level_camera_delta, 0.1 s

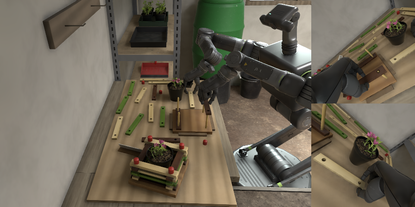R 176 683 1198, 0 100 -1, -100 0 6, 12, tips 15 28 124, 16 67 125, 6 43 74, -10 40 65, -21 39 59. L 212 590 945, 0 100 -1, 100 0 -5, 7, tips 15 -32 124, 15 -64 126, 7 -45 63, -10 -43 56, -22 -42 51. Base. Camera 709, -1 53 85, 100 2 0

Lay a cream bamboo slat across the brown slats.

R501502501500500500505t500498501i499502501m500500500r500500501l500500501 L500501499500500500493t502485494i503517494r500500500l500500500 B500500500
